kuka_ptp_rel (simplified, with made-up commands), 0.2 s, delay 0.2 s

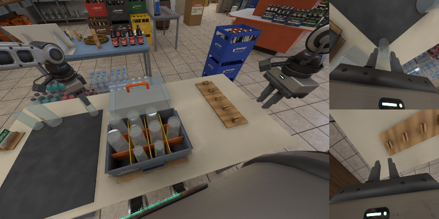R joints 80 109 -75 124 -84 92 -58, 256 -452 172, 1 0 -100, 96 -29 1, 22. L joints 103 26 -123 67 112 -71 -25, 559 206 102, 0 1 -100, 85 52 1, 33. Torso joints 392. Base. Head -19 50. Camera 113 -25 460, 60 -20 -77, -32 -95 0

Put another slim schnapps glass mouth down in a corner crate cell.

R: PTP_REL {A1 -0.02, A2 0.02, A3 -0.07, A4 -0.01, A5 -0.03, A6 -0.08, A7 -0.04}
L: PTP_REL {A1 5.31, A2 0.41, A3 0.54, A4 4.68, A5 1.70, A6 -3.03, A7 3.90}
L: GRIP(21.4)
